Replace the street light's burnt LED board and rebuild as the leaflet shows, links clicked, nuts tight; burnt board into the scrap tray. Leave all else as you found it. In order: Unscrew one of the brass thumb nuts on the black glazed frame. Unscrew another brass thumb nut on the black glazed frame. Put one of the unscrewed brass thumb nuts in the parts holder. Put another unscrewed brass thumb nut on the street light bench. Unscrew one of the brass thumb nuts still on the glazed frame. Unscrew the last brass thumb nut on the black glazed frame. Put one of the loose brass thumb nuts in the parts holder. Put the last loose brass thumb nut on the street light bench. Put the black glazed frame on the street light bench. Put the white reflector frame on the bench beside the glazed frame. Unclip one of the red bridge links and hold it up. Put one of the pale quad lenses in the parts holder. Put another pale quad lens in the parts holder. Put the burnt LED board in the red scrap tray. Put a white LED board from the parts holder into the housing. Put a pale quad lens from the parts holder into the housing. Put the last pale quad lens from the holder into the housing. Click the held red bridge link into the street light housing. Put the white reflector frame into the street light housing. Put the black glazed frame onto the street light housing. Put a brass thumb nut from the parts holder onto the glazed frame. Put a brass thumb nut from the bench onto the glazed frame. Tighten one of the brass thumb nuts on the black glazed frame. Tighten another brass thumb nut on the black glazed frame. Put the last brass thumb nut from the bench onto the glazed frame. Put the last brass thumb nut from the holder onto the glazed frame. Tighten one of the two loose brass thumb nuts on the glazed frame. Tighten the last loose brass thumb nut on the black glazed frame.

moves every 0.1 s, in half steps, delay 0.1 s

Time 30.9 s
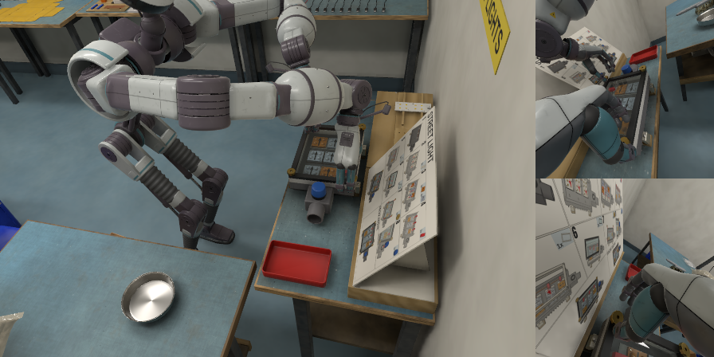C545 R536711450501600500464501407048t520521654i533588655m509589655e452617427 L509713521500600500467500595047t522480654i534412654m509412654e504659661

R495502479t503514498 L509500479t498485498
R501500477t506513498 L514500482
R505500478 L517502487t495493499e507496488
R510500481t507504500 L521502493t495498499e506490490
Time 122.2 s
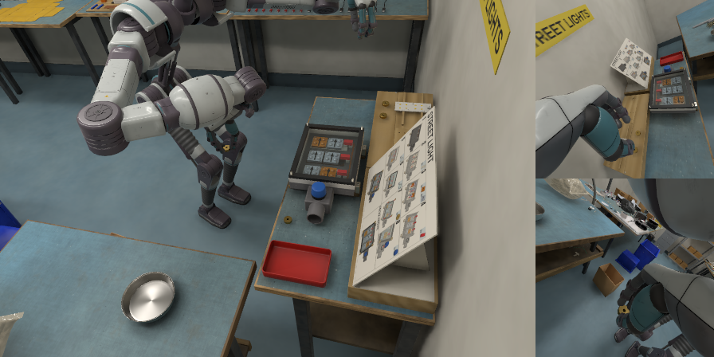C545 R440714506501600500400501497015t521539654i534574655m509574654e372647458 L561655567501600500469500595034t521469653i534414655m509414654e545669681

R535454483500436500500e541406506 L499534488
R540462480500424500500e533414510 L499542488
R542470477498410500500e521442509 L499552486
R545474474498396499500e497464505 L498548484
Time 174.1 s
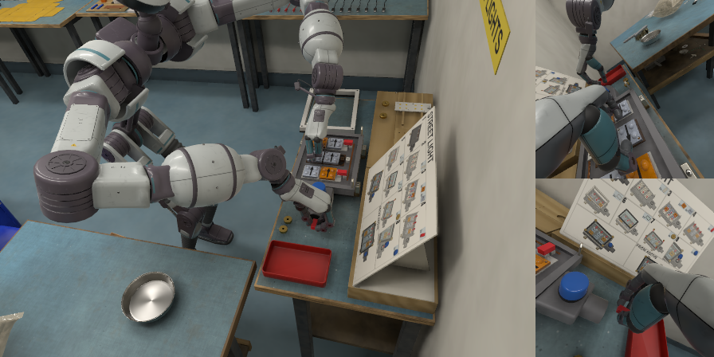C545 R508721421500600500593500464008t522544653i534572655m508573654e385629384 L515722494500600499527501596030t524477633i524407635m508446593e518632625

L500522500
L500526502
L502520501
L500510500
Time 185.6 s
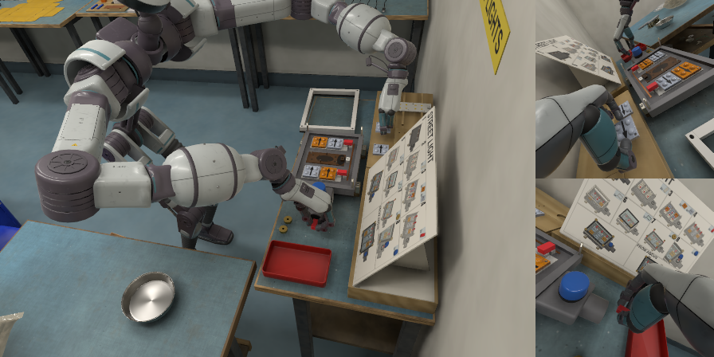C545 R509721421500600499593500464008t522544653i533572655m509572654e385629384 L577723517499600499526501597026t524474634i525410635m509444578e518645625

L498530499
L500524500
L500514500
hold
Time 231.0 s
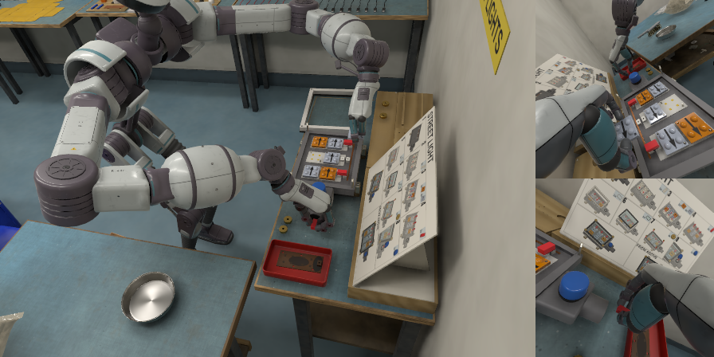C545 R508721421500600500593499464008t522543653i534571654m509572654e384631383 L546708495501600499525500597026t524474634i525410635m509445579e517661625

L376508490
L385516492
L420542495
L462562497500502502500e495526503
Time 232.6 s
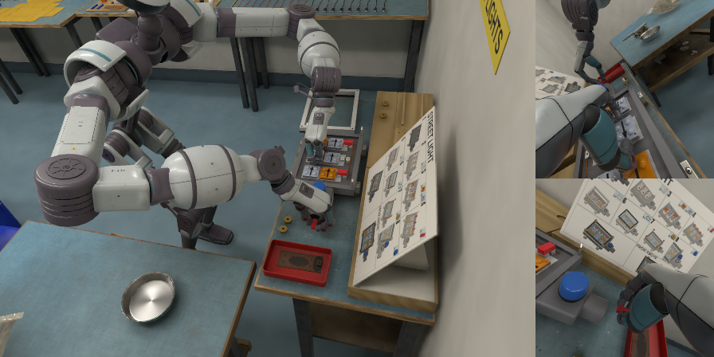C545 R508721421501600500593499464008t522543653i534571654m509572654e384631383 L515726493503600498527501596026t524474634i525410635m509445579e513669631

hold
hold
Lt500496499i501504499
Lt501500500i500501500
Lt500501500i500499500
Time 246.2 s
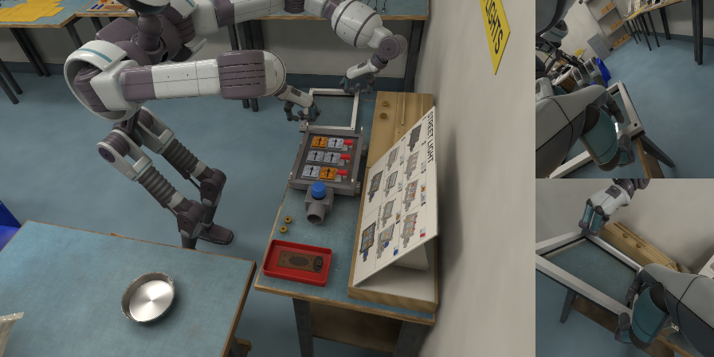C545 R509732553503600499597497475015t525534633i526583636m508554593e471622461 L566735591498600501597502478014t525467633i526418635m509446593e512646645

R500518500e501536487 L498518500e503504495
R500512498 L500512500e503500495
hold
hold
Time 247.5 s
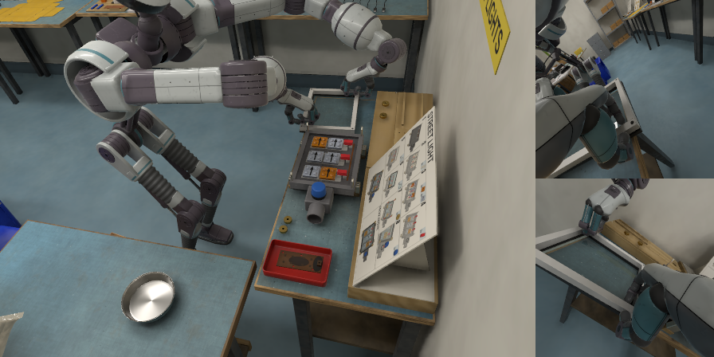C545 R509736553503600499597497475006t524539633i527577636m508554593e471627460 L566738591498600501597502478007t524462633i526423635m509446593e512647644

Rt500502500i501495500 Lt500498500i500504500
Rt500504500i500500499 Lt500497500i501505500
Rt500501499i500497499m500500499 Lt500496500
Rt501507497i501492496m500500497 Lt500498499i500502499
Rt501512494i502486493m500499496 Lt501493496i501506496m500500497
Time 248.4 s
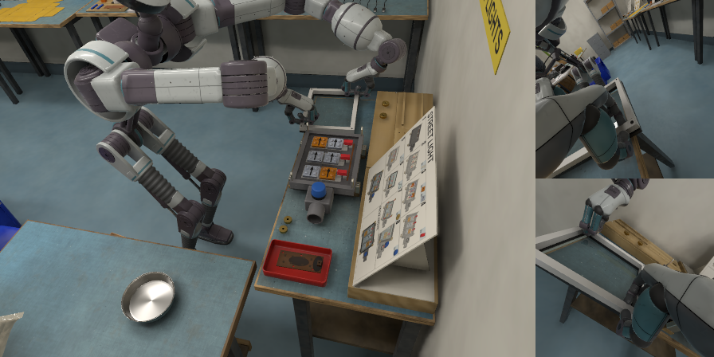C545 R509736553503600499597497475002t525541633i527572635m508554588e471628460 L566739591498600501597502478001t524459632i527428635m509447590e512647644

Rm500500496 Lm500500496
Lm500500496
R500490500m500500496 L500490500
R500470500 L500472500500500500500m500500496
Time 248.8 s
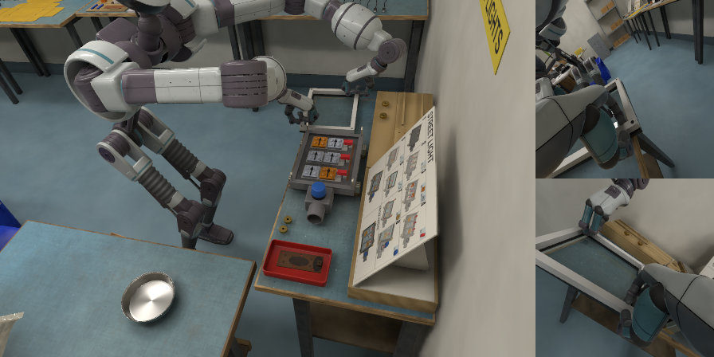C545 R509736553503600499597497475002t524541633i527572635m509554584e471627460 L565739591498600501597502478001t525458633i528428635m509446585e512647644

R500446500m500500497 L500446500
R498424500m500501498 L500424500m500499497e495464512
R498406500 L500404498e495458512
R498394499 L499394496500502500500e493456512
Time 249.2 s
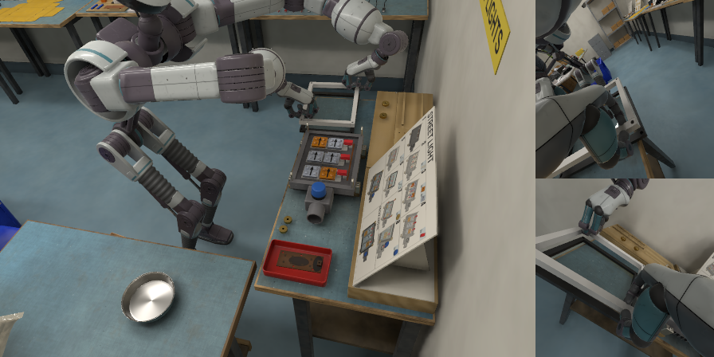C545 R509726553503600499597497475002t524541633i527572636m509554580e469621458 L566729591498600501598502478001t525458633i528428635m509446581e511643646

R496404476500502500500 L498406476m500499498e501464496
R491434440 L493434438e515474468
R487466408 L490464403502502501500e521484445
R485488390 L490488385e526496432
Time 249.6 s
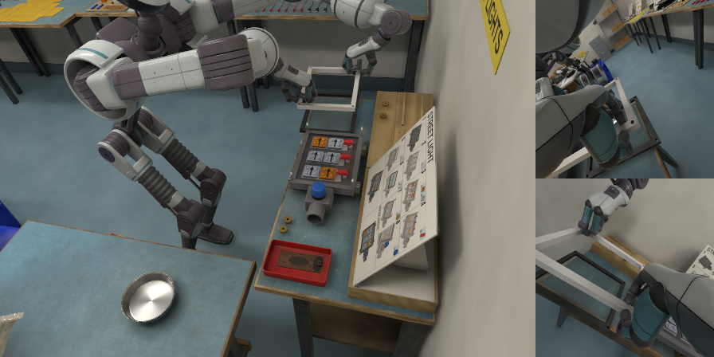C545 R508708550504600499596496474002t524541633i527572636m509555579e463608451 L565711588498600500597502477002t525458633i528428635m509445579e511635645

R486498384502502501500 L489498381500502500500e529504425
R484500386500502502500 L486502386e525504426
R483498391 L485498388498502500500e523500420
R483498391 L485500388e520500417
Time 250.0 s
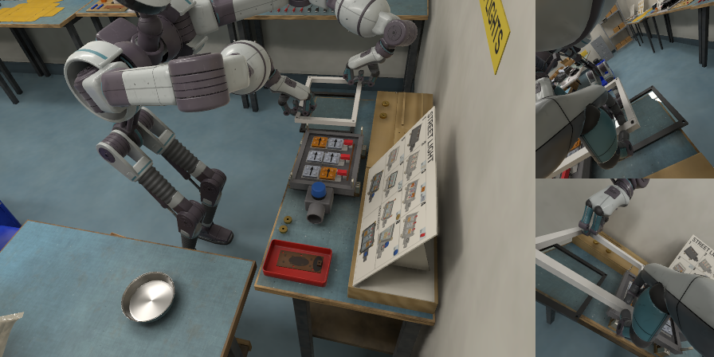C545 R505706527503600500596497473002t524541633i527572636m509555579e449606430 L563708564498600501597502476002t525458633i528428635m509445578e517635630

R484498386500502502500 L486500386e518504415
R484500386 L488502384500502498500e515508412
R484500386500502500500 L488500384e512508408
R483500389498502500500 L488498386500502500500e507506403
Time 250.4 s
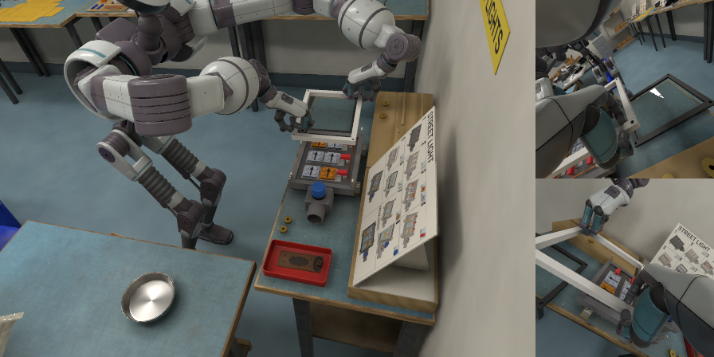C545 R501706501503600500596497472002t524541633i527572636m509555579e431606411 L559708537498600501597503475002t525458633i528428635m509445578e520636611

R482500393 L486500392e503504404
R485500399500502500500 L489502400500502498500e500504407
R488510420 L491510422e497510431
R493522454 L495522454e499514455
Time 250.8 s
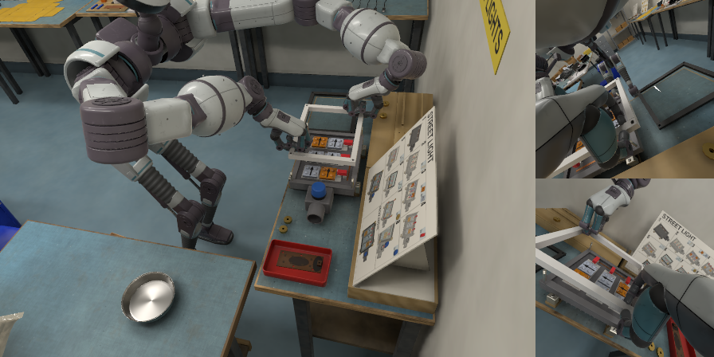C545 R497706479503600499596497471002t525541633i527572636m509555579e411608397 L556708514498600502597503474002t525458633i528428635m509445578e521637591

R498522484 L502522483
hold
hold
hold
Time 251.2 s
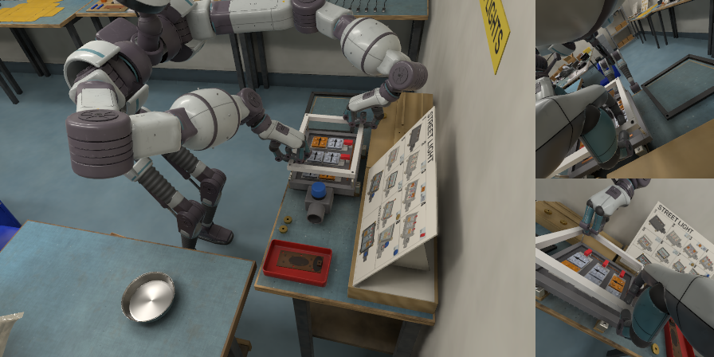C545 R496710472503600500596497471002t525541633i527572636m509555579e406611394 L555712508498600502597503474002t525458633i528428635m509445578e521639584

hold
R500504498 L500504502
R502508500498500500500 L500510502
R502510500 L500512502498498500500
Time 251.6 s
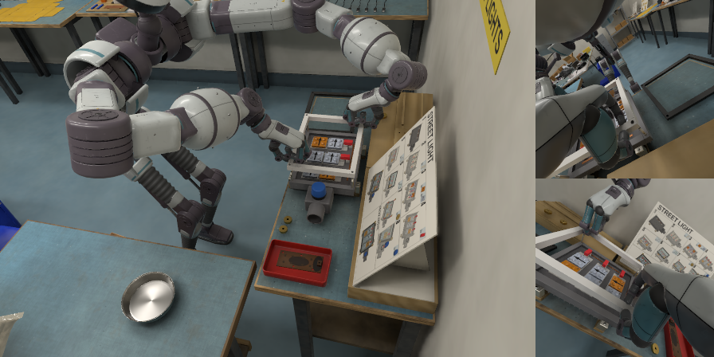C545 R496709473503600499596497471002t525541633i527572636m509555579e406611394 L555712508498600501597502474002t525458633i528428635m509445578e521639584

R502510500 L500510502
R502510500500498500500 L500512502
R500512500 L500514500500500498500
R500514500 L500514500
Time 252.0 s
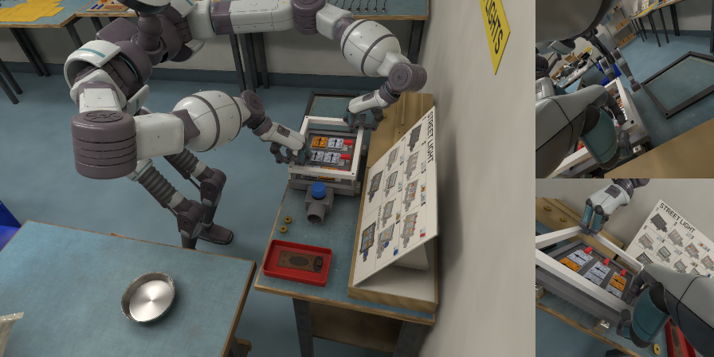C545 R497712472503600498596497471002t524541633i527572636m509555579e407613394 L555714508498600501597502475002t525458633i528428635m509445578e521641585

R500516500 L500512500
L500508500
hold
hold
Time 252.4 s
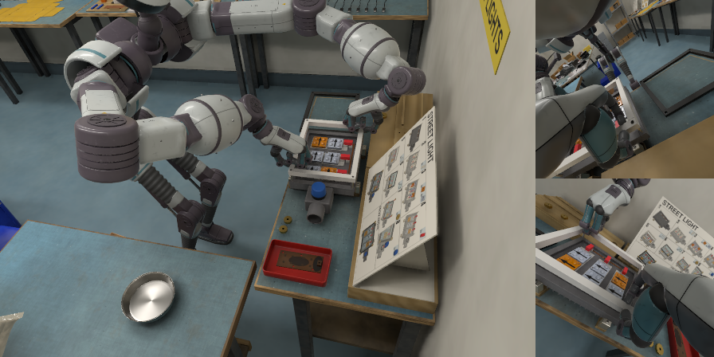C545 R497715472503600498596497471002t524541633i527572636m509555579e408615394 L555717508498600501597502475002t525458633i528428635m509445578e521643585

hold
hold
hold
R500500500 L500502500
R500502500 L500504500
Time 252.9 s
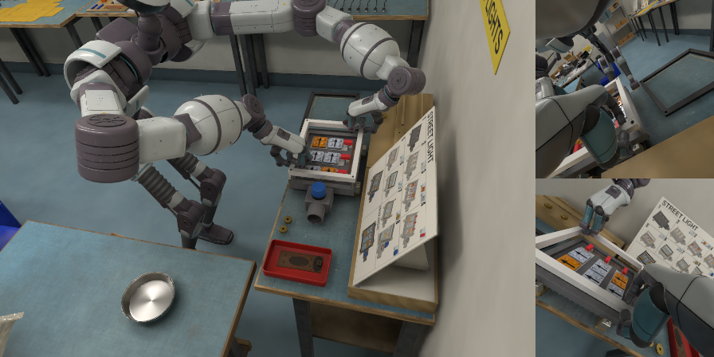C545 R497715472503600498596497471002t524541633i527572636m509555579e408615394 L555717508498600500597502475002t525458633i528428635m509445578e521643585

R498508500 L500510500
R498514500 L500514500
R500512500
L500502500
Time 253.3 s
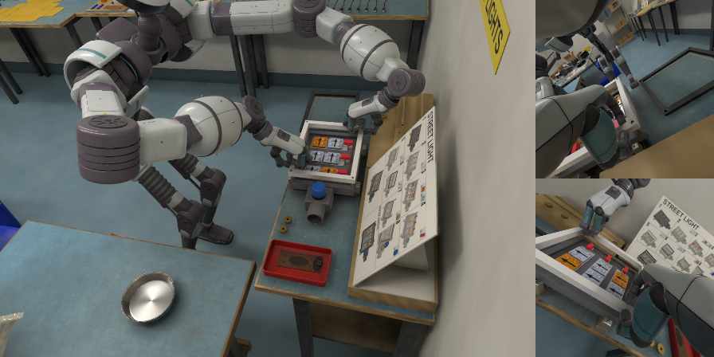C545 R497716472503600498596497471002t525541633i527572636m509555579e408616394 L555719508498600500597502475002t525458633i528428635m509445578e521644585

L500498500
hold
hold
hold
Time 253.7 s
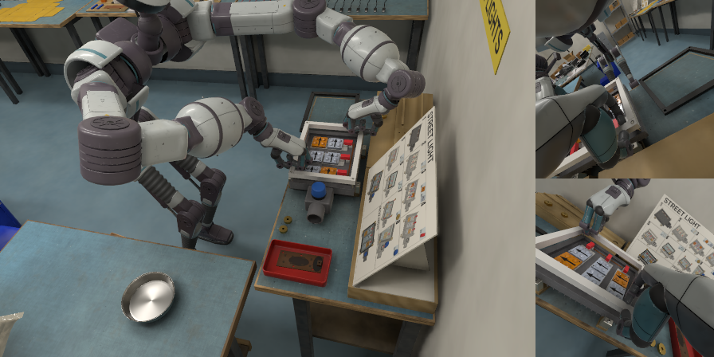C545 R497717472503600498596497471002t524541633i527572636m509555579e408616394 L555720508498600500597502475002t525458633i528428635m509445578e521644585

R500510500 L500512500e500498498
R500522500 L500522500
R498530500 L500528500
R500526500e512510505 L500526500
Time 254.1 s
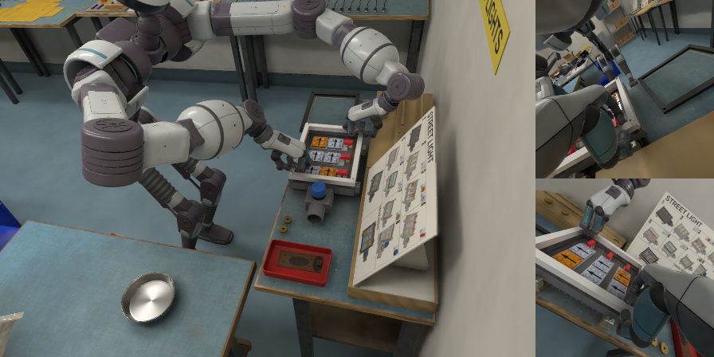C545 R497720472503600498596497471002t524541633i527572636m509555579e409618394 L555723508498600501597502475002t525458633i528428635m509445578e521644584

R500516500e510504506 L500516500
hold
hold
hold
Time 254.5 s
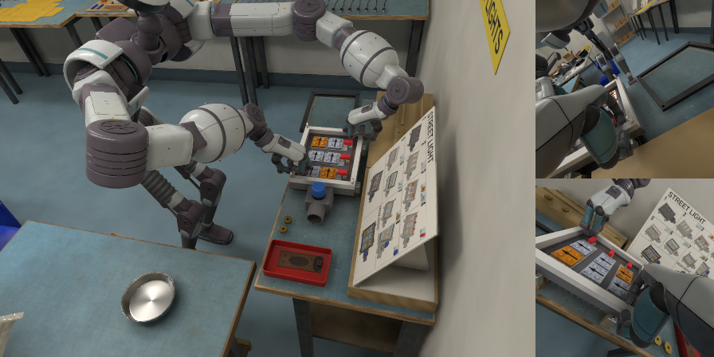C545 R497723472503600498596497471002t524541633i527572636m509555579e411619394 L555725508498600500597502475002t525459633i528428635m509445578e521646584

R500502500t501511495i502489494 Lt502489495i501511494
Rt501504498i501496498 Lt501496498i500504498
Rt500499500i500501500 Lt500501500i500499500
hold
R500500500498502500500t500499500i500501500 Lt500501500i500499500
Rt500499500i500501500 Lt500501500i500499500
R500500500500500500500t500497500i500503500 Lt500503500i500497500
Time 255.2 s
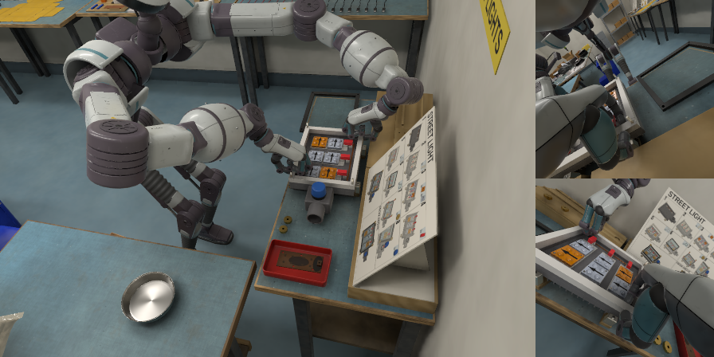C545 R496723472503600498596497471005t525539633i527574636m509555579e411619395 L555726508499600500597502475005t525460633i528426635m509445578e521646584

Rt500492501i499509499m500499504 Lt500507500i499491500m500501504
Rt500492500i499509499m500500507 Lt500508500i498491500m500500507
Rt500496500i499506500 Lt500504500i498494500m500500507
R502500500t500500499m500500506 L500496500m500500508
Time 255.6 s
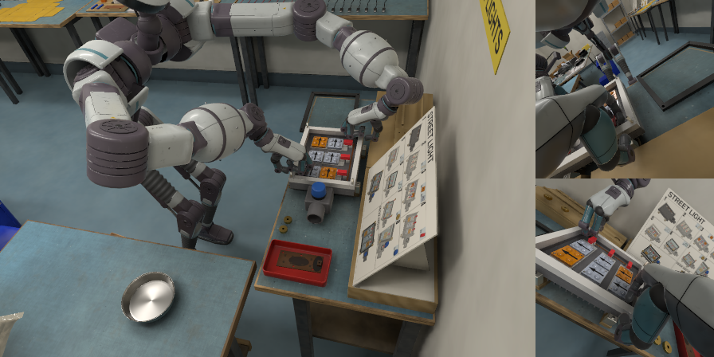C545 R496723472503600498596497471014t524533634i526581635m509554582e411619395 L555726508499600500597502475014t525466633i527419635m509445582e521646584

R501484498t500502500m500498509 L500480500t499499500m500500507
R500462498m500499510 L502458500500498500500m500501506
R498440500m500501508 L500434500500488500500e503466514
R500426506m500501502 L500418508500476502500m500500502e500460535
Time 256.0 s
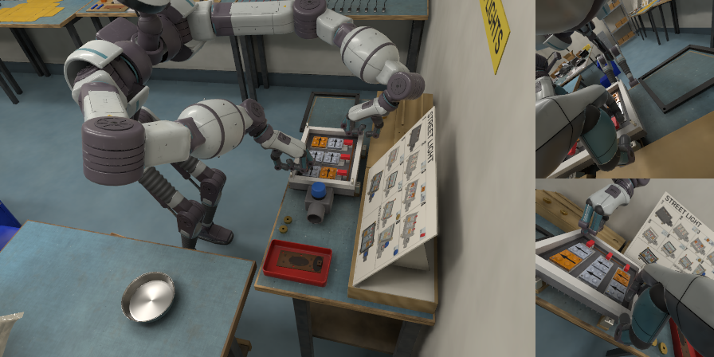C545 R497718472503600498596497471015t524533633i526583635m509553594e410617394 L555720508499600500597502476015t524467633i526417635m509446592e521645585

R504420532500500498500m500501499 L502418541499462502500e503464578
R509426562m500500498e531446534 L507432577499452502500e497468614
R515454595e571454552 L513460610499450504500e490480641
R519482617500498498500e600472570 L513486629499452504500e484494650
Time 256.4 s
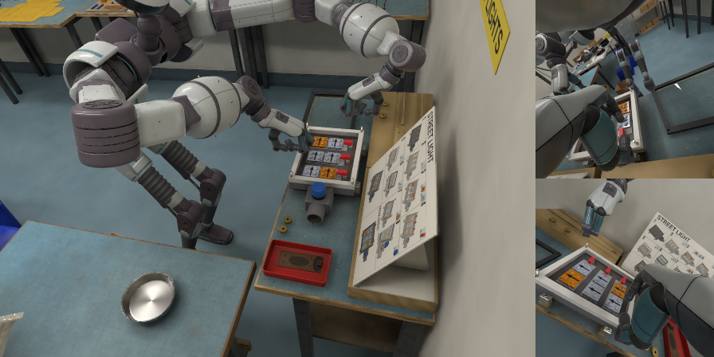C545 R498702480504600498596495471015t524534633i526583635m509554594e410607397 L556704518498600500600502505015t524467633i526417635m509445593e521637599

R518502623e613488583 L513504635499454504500e476504652
R518500623e609490588 L512502631499456502500e466504645
R516500622e604494594 L510500630499456502500e458504638
R516500622500500498500e596498598 L510498631499456502500e448504630
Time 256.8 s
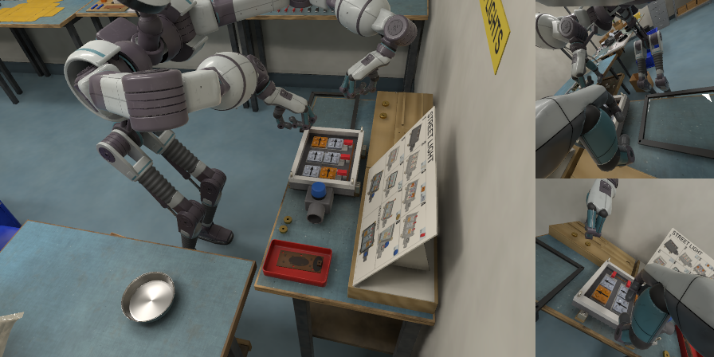C545 R502701503505600498596495472015t524534633i526583635m509554593e432603413 L558704542497600499594503533015t524467633i526417635m509445593e517636630

R516500622e589500601 L511498633497456503500e444504623
R516500624500498498500e582502605 L510502631499456502500e440506614
R518500623e575502609 L510502631499456502500e434506607
R515504620501500498500e568508609 L510504630499456502500e432508601
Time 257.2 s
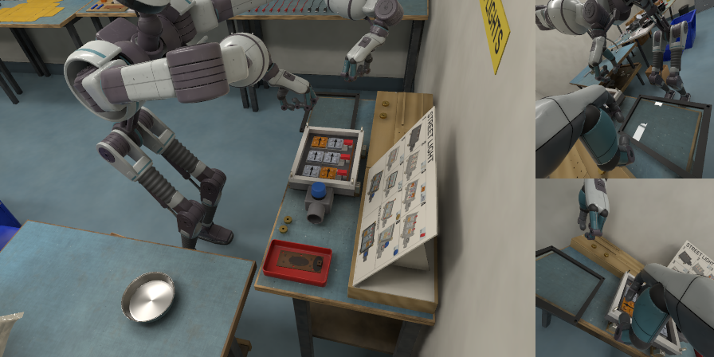C545 R506701532506600498596494472015t524534633i526583635m509554593e451603434 L561704572496600497576505565015t524467633i526417635m509445593e506636657

R513530604501500496500 L510520621499452502500e431516594
R511558586 L508544605499450502500e430518583
R506592548 L504584565498452500500
R504606516501498498500 L504608526498456500500
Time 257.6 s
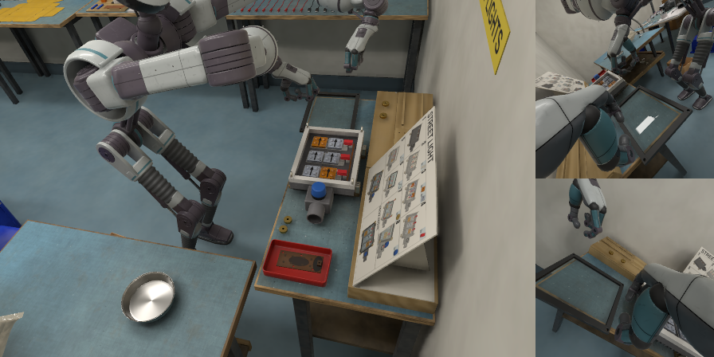C545 R509709553507600498596492472015t524534633i526583635m509554593e465608456 L563710596496600494549507587015t524467633i526417635m509445593e492639677

R501602498 L500610502498462500500
R500582494 L501588496498470500500e485520514
R497558497500500498500 L500564498500482498500e493508506
R498540500 L498544500
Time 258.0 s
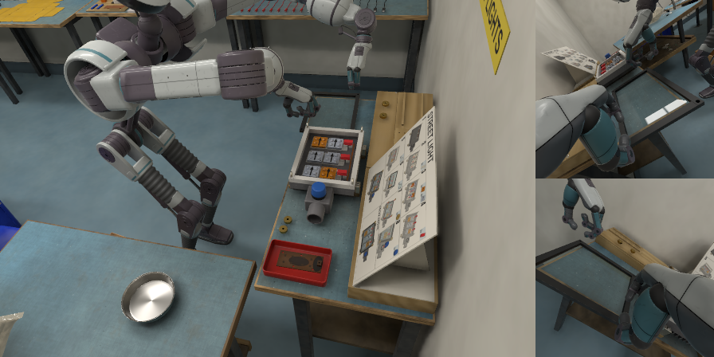C545 R509729553508600498596492473015t524534633i526583635m509554593e471621461 L563731598497600493525508596015t524467633i526417635m509445593e486645682

R500522500 L498524499
hold
R500500498
hold
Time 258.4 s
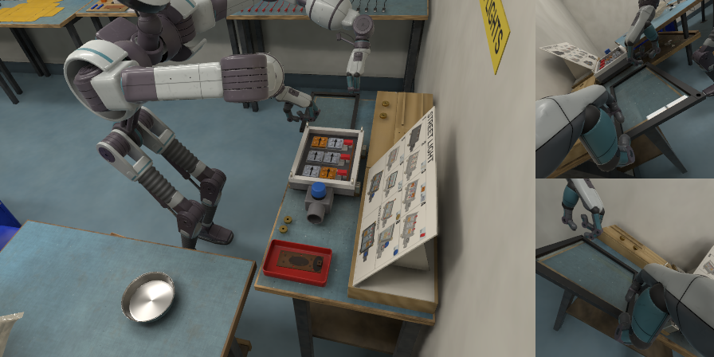C545 R509733553509600497596491473015t524534633i526583635m509554593e472625462 L563735598498600492524508597015t524467633i526417635m509445593e486646682

hold
hold
R501514504 L500514502
R499526504 L499528504
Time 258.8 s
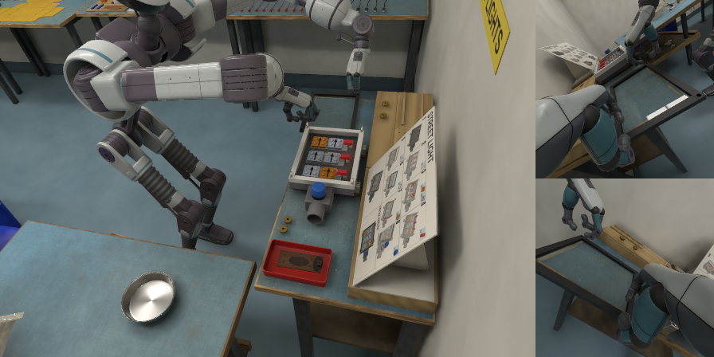C545 R509733553509600498596491473015t524534633i526583635m509554593e472625462 L563735598498600492524508597015t524467633i526417635m509445593e486646682

R499530504 L499532504
R499524502e502536493 L500524502
R499520502e501544485 L500520500
R500520500e499544488 L498518499
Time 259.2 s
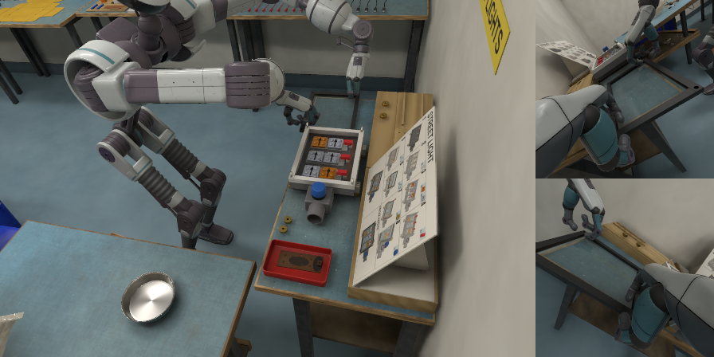C545 R509739554508600498596491473015t524534633i526583635m509554593e473630463 L563741598498600492524508597015t524467633i526417635m509445593e487648681

L500510498
hold
R498504500 L500504502
Li499499501
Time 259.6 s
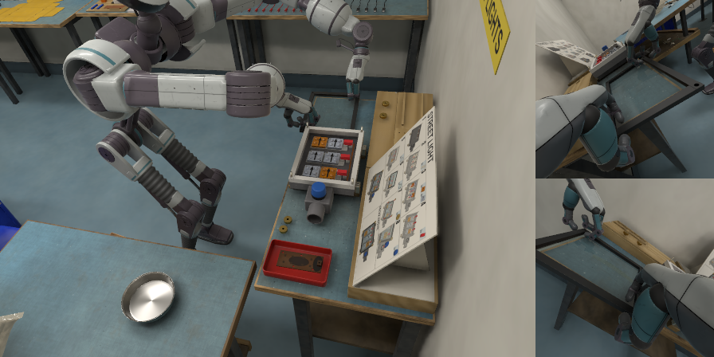C545 R509740554509600498596491473015t524534633i526583635m509554593e472636461 L563743598498600492524508597015t524467633i526418634m509445593e487648681

Rt500501500i500498500 Lt500499500i499501501
Rt500505500i501495500 Lt500496501i500504501
hold
Ri500496501 Lt500496500i500504500
Ri500496501 Li500504501
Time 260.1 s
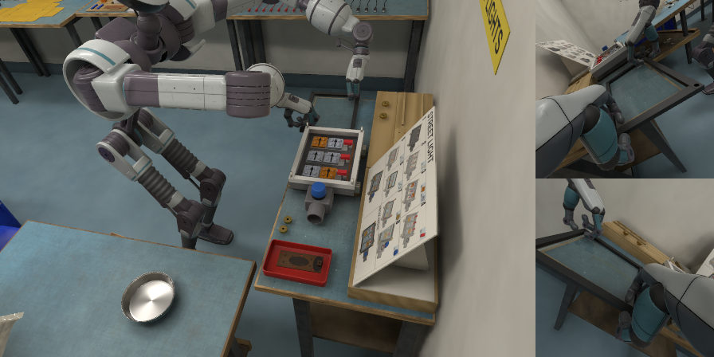C545 R509740554509600498596491473009t524537633i527579635m509554593e472636461 L563742598498600492524508597011t524464634i526420635m509445593e487648681

Ri500496501 Lt500498500i500504501
Rt499501500i500496501 Lt500498500i500504501
Rt500503500i501496501 Lt500498500i500504501
Rt500504500i501495501 Lt500502500i500504501
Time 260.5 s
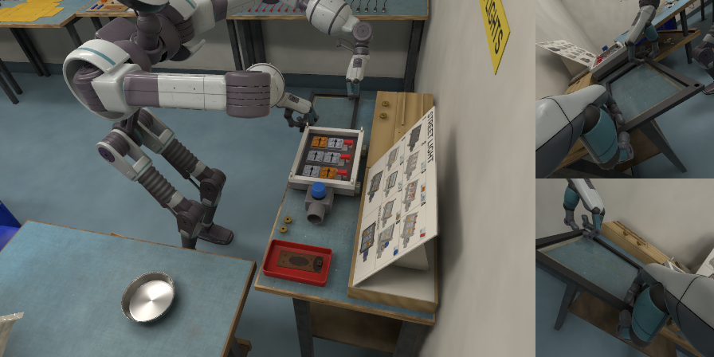C545 R509740554509600498596491473005t524539633i527575635m509554593e472636461 L563742598498600492524508597006t524461634i527424635m509445593e487648681

Rt500504500i500501500 Li500504501
Rt500505497i500495497m500500498 Li500501501
Rt501511494i501489494m500499496 Lt501492497i501504497m500500498
Rt502515492i503484492 Lt502486494i502510494m500501496
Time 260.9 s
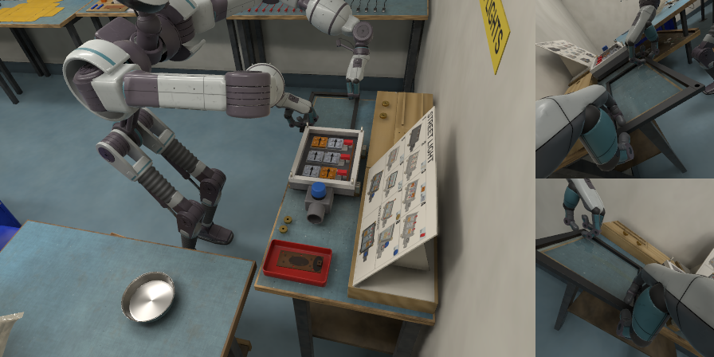C545 R509740554509600498596491473003t524541634i527574635m509554593e472636461 L563742598498600492524508597006t524463634i527428635m509445593e487648681

Rm500500496 Lt502481492i503514492
Rt502516492i503484492m500500496 Lt502484493m500500496
Rm500500496 Li503515493m500500496
Rm500500496 L499504502m500500496
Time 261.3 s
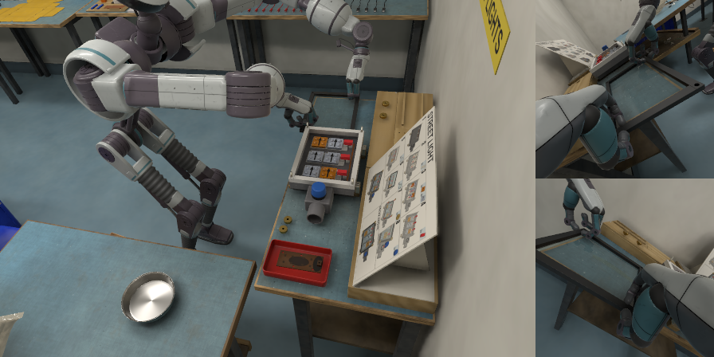C545 R509740554509600498596491472002t524542633i527573634m509554589e472636461 L563743598498600493524508597002t524460633i528428634m509446589e487648681

Lm500500496
Rm500500496 Lm500500496
R500500502 L499502502
R500484502m500500496 L499486502t501484492m500500496
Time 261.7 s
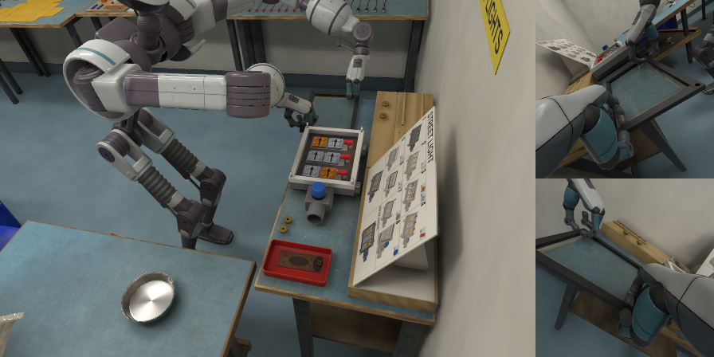C545 R509740554509600498596491472002t524542633i527573635m509554584e472636461 L563743598498600493524508597002t525459633i530429634m509446584e487648681

R500464502 L499466502
R500438500 L498436500
R498418499m500502499 L498416499498502500500m500498498
R498400500 L500400498e487474514
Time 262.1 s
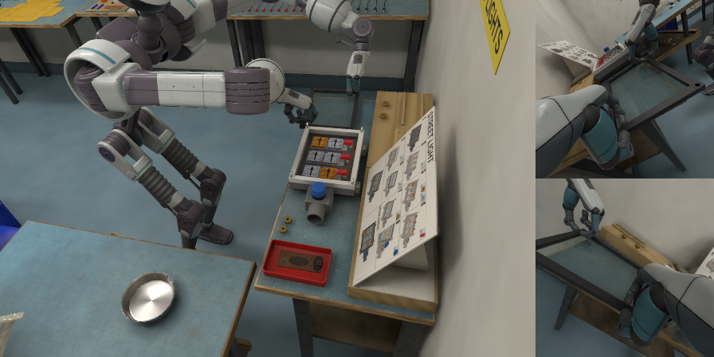C545 R509736554509600498596491473002t524541633i527572635m509554580e472631460 L563738599498600493524507597002t525459633i530429635m509446580e486647683

R500394498 L499396496e490472511
R499396486500500500500 L498396484e495474505
R496408466 L495408464e501478498
R491442432 L491442432e522484480
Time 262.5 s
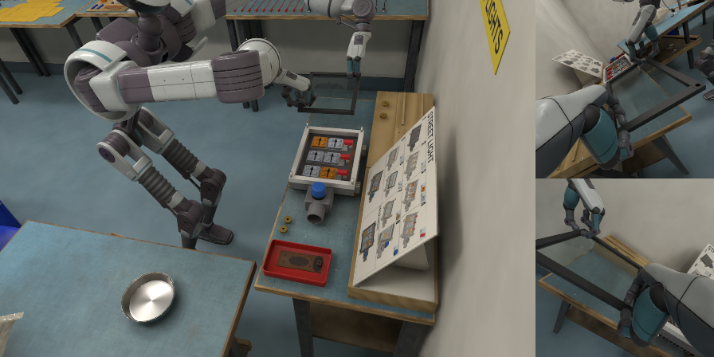C545 R508713553509600498596491473003t524541633i527572635m509556579e468618455 L563715597498600492524508597003t525460633i530429635m509444578e483642685

R489476406 L488478404500504500500e535490467
R487498390 L485498388e541494459
R489496389500502500500 L487498388e541494457
R486498392 L486498392e540496455
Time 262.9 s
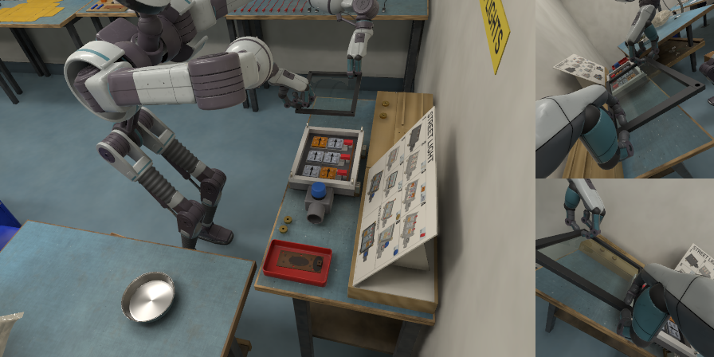C545 R506706536509600498596491473003t524541633i527572635m509556579e457612438 L561708579498600492525508597003t525460633i530429635m509444578e489639679

R482498395 L484500393e540494453
R484498393 L484498393e541492449
R485498390 L485498390498502500500e543494442
R485498390 L487498390e541494440
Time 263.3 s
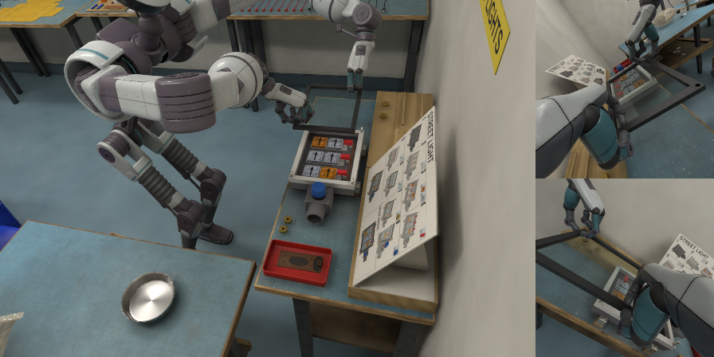C545 R503706516509600498595491472003t524541633i527572635m509556579e442612419 L558708560498600492525508597003t525459633i530429635m509444578e498637669

R486500392 L485500390e543494434
R484500393 L486500392e541494432
R484500395 L484502395e538496431
R488498402500502500500 L488498400498502499500t502483492e535494432
